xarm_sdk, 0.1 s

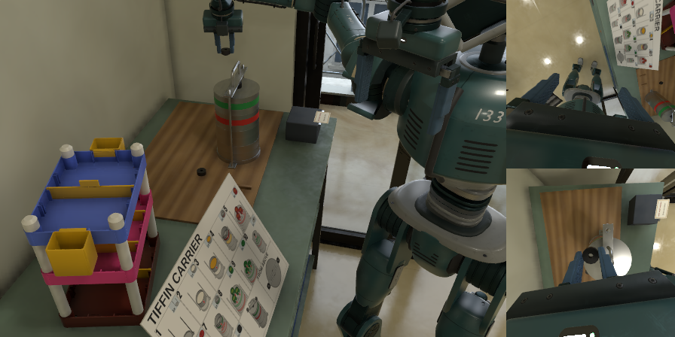R 42 -759 355, -19 -19 -96, -72 69 1, 28. L 352 16 587, 0 0 -100, 0 -100 0, 110. Base. Camera 889 318 916, -53 -60 -60, -74 67 -1
right.set_servo_cartesian([42.3, -759.4, 354.7, 179.5, -15.4, -133.6])
right.set_gripper_position(218)
left.set_servo_cartesian([352.2, 15.9, 586.6, 180.0, 0.0, 0.0])
left.set_gripper_position(850)
base.move(0.0, 0.0, 0.0)

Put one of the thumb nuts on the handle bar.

right.set_servo_cartesian([-3.9, -759.2, 335.7, 179.6, -15.6, -133.6])
right.set_gripper_position(161)
left.set_servo_cartesian([352.2, 16.2, 586.3, 180.0, 0.0, 0.0])
base.move(-0.1, -0.1, 0.0)
